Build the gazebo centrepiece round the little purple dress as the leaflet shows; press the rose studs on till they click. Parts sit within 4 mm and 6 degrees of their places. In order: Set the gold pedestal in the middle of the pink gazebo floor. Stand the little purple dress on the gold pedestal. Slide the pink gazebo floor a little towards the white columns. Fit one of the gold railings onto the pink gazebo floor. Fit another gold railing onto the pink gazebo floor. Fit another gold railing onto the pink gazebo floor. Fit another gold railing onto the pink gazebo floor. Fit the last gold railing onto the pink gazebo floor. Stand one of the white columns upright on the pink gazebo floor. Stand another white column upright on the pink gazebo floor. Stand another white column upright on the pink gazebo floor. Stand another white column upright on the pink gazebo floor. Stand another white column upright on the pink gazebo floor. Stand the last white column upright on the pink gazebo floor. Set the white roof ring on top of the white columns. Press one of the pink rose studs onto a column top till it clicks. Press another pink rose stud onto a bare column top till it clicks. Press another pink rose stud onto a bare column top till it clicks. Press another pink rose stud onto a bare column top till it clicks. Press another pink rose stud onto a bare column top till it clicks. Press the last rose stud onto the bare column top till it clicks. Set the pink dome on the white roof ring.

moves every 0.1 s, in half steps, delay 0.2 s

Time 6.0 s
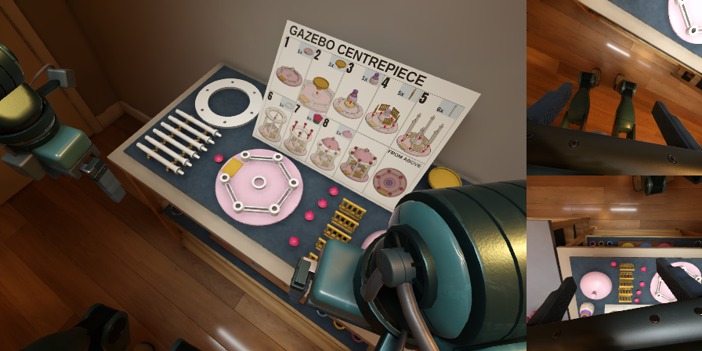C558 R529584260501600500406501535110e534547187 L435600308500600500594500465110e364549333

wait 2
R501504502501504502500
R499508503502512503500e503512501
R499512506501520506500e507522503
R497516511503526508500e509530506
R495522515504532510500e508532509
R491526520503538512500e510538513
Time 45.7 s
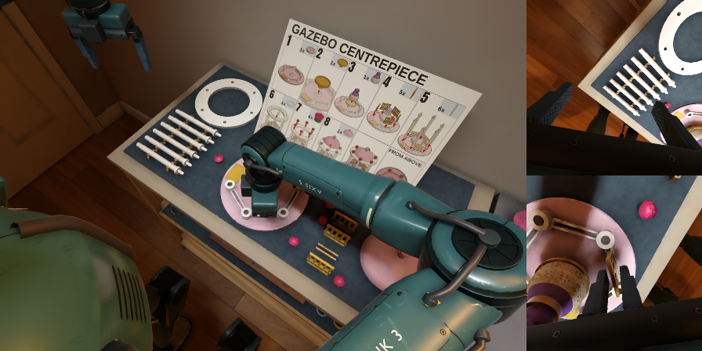C558 R506645320500600499500499400017e555568269 L425607388500600500600500492110e359566356

R545472486501520502500
R567486479500528500500
R580496477500532500503
R583502474502534499500e529492437
R585502473502536499500e527496436
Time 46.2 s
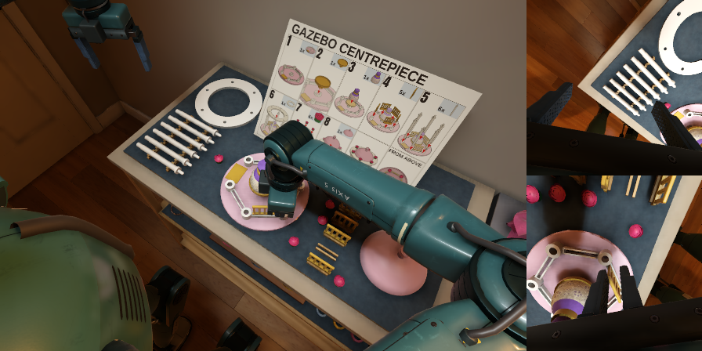C558 R519640316500600500481500402018e562565257 L425607388500600500600500492110e359566356

R582502473501534497500e523500439
R579502475501532497500e519502443
R569502478502528499500
R558504483500524500500
R541510486500518500500
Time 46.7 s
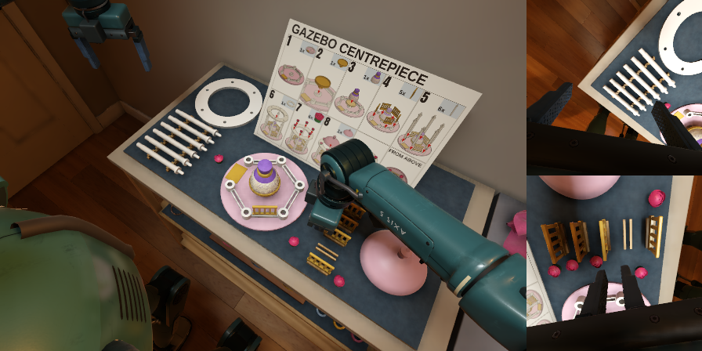C558 R540640309501600502453502412020e567565242 L425607388500600500600500492110e359566356

R525512491500510500500
R511510495500504500500
hold
hold
hold
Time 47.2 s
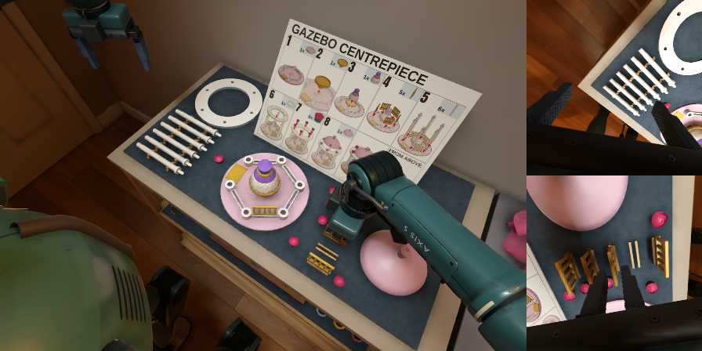C558 R546642307501600502446502416020e568566238 L425607388500600500600500492110e359566356

hold
hold
R499498503
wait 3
R500514500500502500500
R500528500500504500500
R500534500
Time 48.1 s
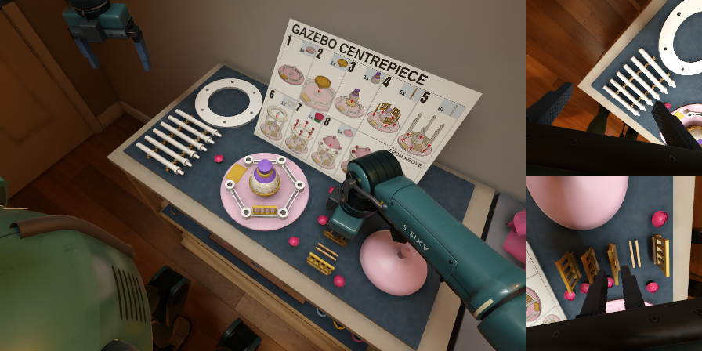C558 R546643307501600502445502416020e568566238 L425607388500600500600500492110e359566356

R500528500
R500516500
hold
hold
R500500500500502500480
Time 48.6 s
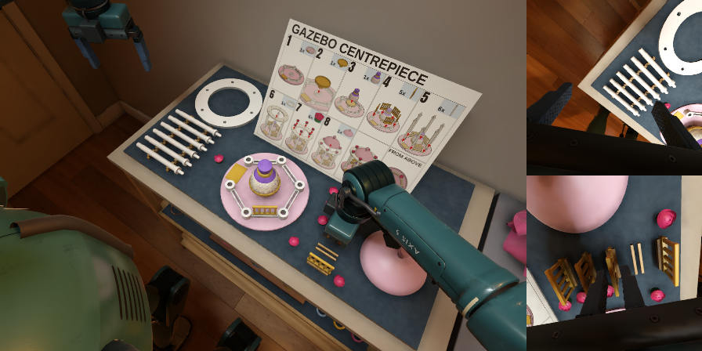C558 R546649307501600502444502417020e568569240 L425607388500600500600500492110e359566356

hold
hold
hold
hold
hold
